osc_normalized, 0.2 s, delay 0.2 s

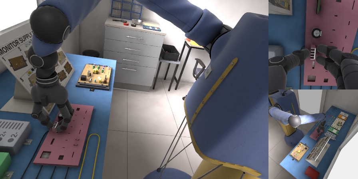R 686 151 48, -4 0 -100, -99 -16 4, 15, tips 0 -20 177, 15 18 178, -15 18 178. Camera 427 577 531, 0 -84 -53, -98 -11 17

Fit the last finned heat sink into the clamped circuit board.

[0.000, 0.000, 0.000, 0.000, 0.000, 0.000, 0.86, 0.000, 0.031, 0.000, 0.000, -0.020, 0.007, 0.000, -0.017, 0.006]
